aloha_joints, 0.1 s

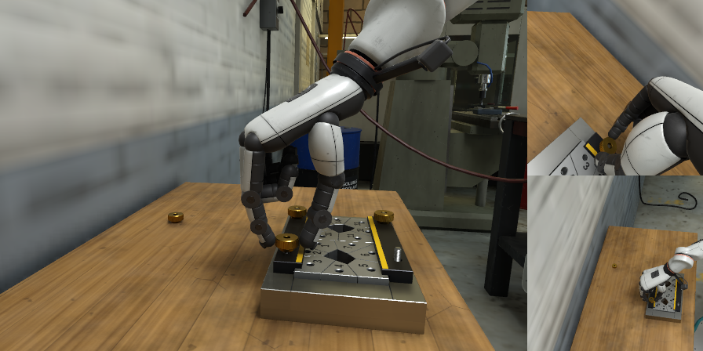R joints -14 -3 125 -3 22 -9, 571 150 77, 3 1 -100, 97 25 3, 15, tips 28 40 177, 22 88 179, 9 63 99, -14 58 88, -31 58 79. Torso joints 455. Base. Camera 520 618 243, 16 -97 -20, -99 -16 1
[-0.238, -0.047, 2.178, -0.056, 0.389, -0.149, 0.11, 0.028, 0.040, 0.177, 0.022, 0.088, 0.179, 0.009, 0.063, 0.099, -0.014, 0.058, 0.088, -0.031, 0.058, 0.079, 0.455, 0.000, 0.000, 0.000]

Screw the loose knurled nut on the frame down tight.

[-0.238, -0.047, 2.178, -0.057, 0.390, -0.148, 0.08, 0.010, 0.045, 0.177, 0.039, 0.084, 0.179, 0.009, 0.063, 0.099, -0.014, 0.058, 0.087, -0.030, 0.058, 0.079, 0.455, 0.000, 0.000, 0.000]
